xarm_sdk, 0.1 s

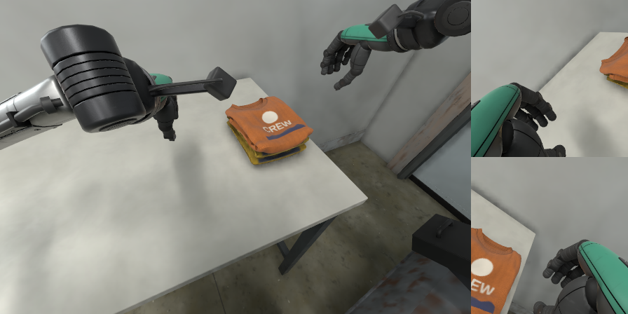R 594 -257 212, 25 8 -96, 93 26 26, 34, tips 15 23 124, 21 71 125, 4 71 126, -13 71 122, -28 73 109. L 486 93 177, 25 3 -97, -96 -9 -25, 34, tips 15 -22 124, 21 -71 125, 4 -71 125, -13 -71 122, -27 -74 109. Base. Head -4 36. Camera 176 -6 422, 67 -6 -74, -7 -100 1
right.set_servo_cartesian([594.1, -256.6, 212.5, 164.7, -0.2, 105.8])
right.set_gripper_position(297)
right.move_thumb(15.0, 22.7, 124.1)
right.move_index(20.9, 71.1, 125.2)
right.move_middle(3.6, 71.3, 125.6)
right.move_ring(-12.8, 71.1, 121.9)
right.move_little(-27.7, 73.4, 108.9)
left.set_servo_cartesian([486.5, 93.5, 177.4, -165.3, 0.3, -84.4])
left.set_gripper_position(300)
left.move_thumb(15.0, -22.2, 124.1)
left.move_index(21.4, -71.3, 125.2)
left.move_middle(4.1, -70.9, 125.1)
left.move_ring(-13.0, -71.2, 122.1)
left.move_little(-27.1, -73.7, 109.0)
base.move(0.0, 0.0, 0.0)
head.move(-3.9, 36.1)

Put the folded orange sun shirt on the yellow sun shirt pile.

right.set_servo_cartesian([592.9, -255.1, 201.0, 166.0, -1.2, 109.3])
right.set_gripper_position(340)
right.move_thumb(15.0, 19.7, 124.1)
right.move_index(20.9, 73.1, 125.2)
right.move_middle(3.6, 73.3, 124.6)
right.move_ring(-12.8, 74.1, 121.9)
right.move_little(-27.7, 76.4, 108.9)
left.set_servo_cartesian([490.8, 68.6, 172.0, -166.5, -1.0, -85.4])
left.set_gripper_position(339)
left.move_thumb(15.0, -20.2, 124.1)
left.move_index(21.4, -73.3, 125.1)
left.move_middle(4.1, -73.9, 125.1)
left.move_ring(-12.0, -74.2, 121.1)
left.move_little(-27.1, -75.7, 109.0)
base.move(0.1, -0.2, 0.0)
